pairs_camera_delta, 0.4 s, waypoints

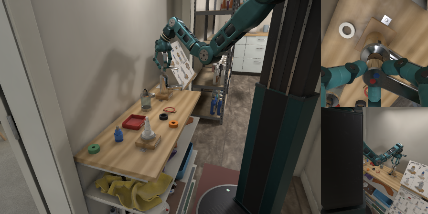R 18 -231 1171, 2 90 43, 94 13 -32, 25, tips 0 -20 152, 18 10 152, -19 11 152. Base. Camera 1381, -3 -90 -43

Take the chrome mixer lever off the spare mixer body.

position x=-9 y=+24 z=-54 rotation rx=+1.7 ry=-6.7 rz=+3.4 grip=-14 thumb thumb_x=+0 thumb_y=+24 thumb_z=-13 index index_x=-31 index_y=-18 index_z=-22 middle middle_x=+32 middle_y=-18 middle_z=-22 | base forward=+0 left=+0 turn_left=+0.0
